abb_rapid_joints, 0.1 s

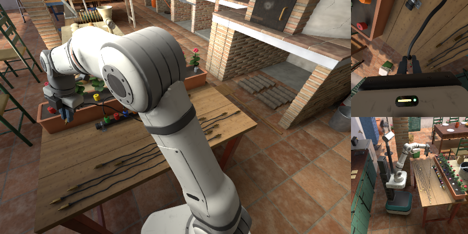R joints -39 24 86 16 56 64, 502 428 1025, 4 33 -94, -53 -79 -30, 13. Torso joints 413. Base. Camera 3 131 1446, 68 -16 -71, -23 -97 0
MoveAbsJ [-39.2,24.4,86.5,16.4,55.7,63.9], vmax, fine, tool0;
g_MoveTo 13.2;
Set_torso [412.8];
Set_base [0.0,0.0,0.0];

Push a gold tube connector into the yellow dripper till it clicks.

MoveAbsJ [-38.2,26.9,80.6,6.1,57.0,58.9], vmax, fine, tool0;
g_MoveTo 0.0;
Set_base [-0.1,0.0,0.0];
